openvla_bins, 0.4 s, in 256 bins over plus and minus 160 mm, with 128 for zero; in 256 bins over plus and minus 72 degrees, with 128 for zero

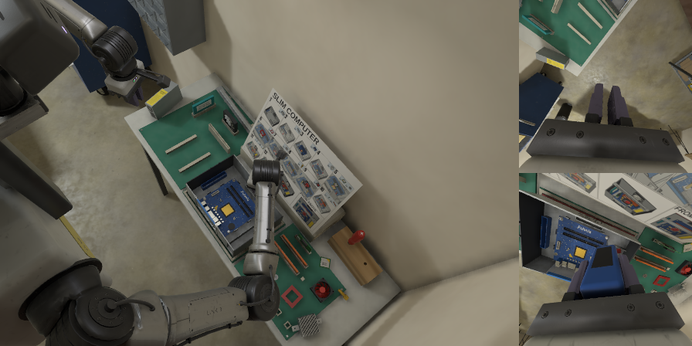R 13 54 1138, -3 31 95, 94 34 -8, 42. L -338 -203 953, -8 44 90, -38 82 -43, 12. Base. Camera 1254, 8 -44 -90

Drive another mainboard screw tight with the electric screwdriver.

128 132 139 128 128 128 87 128 128 128 128 128 128 32 128 128 128
